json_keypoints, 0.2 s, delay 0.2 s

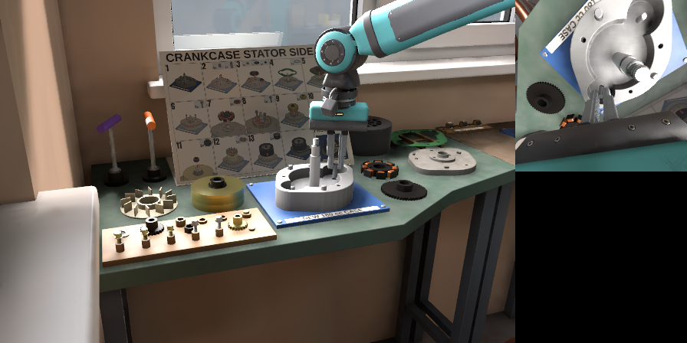R 585 -231 63, 0 0 -100, 100 0 0, 9. Base. Camera 611 690 396, 14 -92 -36, -99 -14 -1
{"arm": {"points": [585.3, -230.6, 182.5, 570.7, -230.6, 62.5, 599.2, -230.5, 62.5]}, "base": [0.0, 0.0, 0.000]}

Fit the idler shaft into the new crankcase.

{"arm": {"points": [584.9, -229.9, 167.8, 574.6, -229.8, 47.8, 595.0, -229.7, 47.8]}, "base": [-0.1, 0.0, 0.000]}
